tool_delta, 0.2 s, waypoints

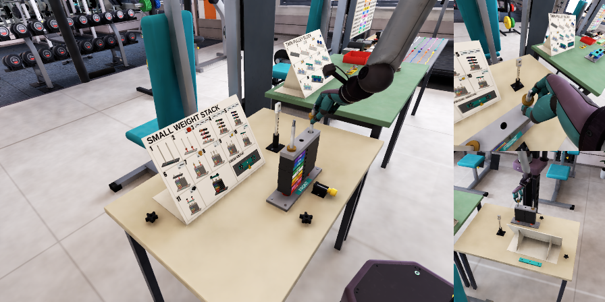R 262 398 761, -45 89 7, 11 -3 99, 5, tips 17 32 123, 16 60 124, 7 45 62, -10 43 56, -22 42 51. Base. Camera 640, -3 56 83, 100 5 0

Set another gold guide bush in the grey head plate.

R485500528500502500495t501512496i501491497m500500500r500500500l501499501 B500500500
